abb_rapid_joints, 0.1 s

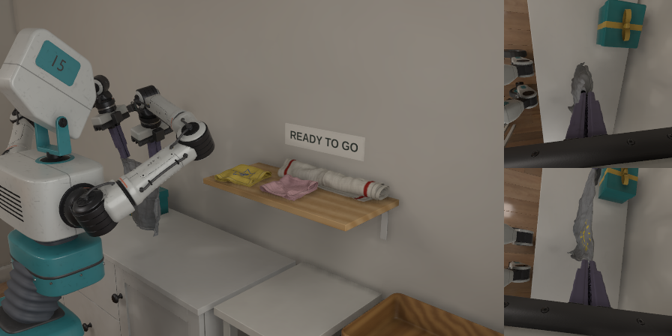R joints 118 15 -81 93 -73 88 -6, 429 43 349, 23 24 -94, 97 -6 23, 2. L joints 127 57 -91 107 -68 98 155, 430 239 353, 24 -12 -96, 96 20 21, 2. Torso joints 305. Base. Camera -529 -1360 839, 68 68 -29, 71 -71 -1
T_ROB_R: MoveAbsJ [117.7,15.3,-81.2,93.1,-73.4,88.0,-6.2], vmax, fine, tool0;
T_ROB_R: g_MoveTo 1.9;
T_ROB_L: MoveAbsJ [126.9,56.7,-91.0,106.9,-67.8,97.9,154.7], vmax, fine, tool0;
T_ROB_L: g_MoveTo 2.1;
Set_torso [305.1];
Set_base [0.0,0.0,0.0];

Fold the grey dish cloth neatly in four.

T_ROB_R: MoveAbsJ [117.7,15.2,-81.4,93.1,-73.5,88.2,-6.0], vmax, fine, tool0;
T_ROB_R: g_MoveTo 3.1;
T_ROB_L: MoveAbsJ [126.9,56.7,-91.1,106.9,-68.1,98.1,154.4], vmax, fine, tool0;
T_ROB_L: g_MoveTo 3.0;
Set_base [0.1,-0.1,0.0];
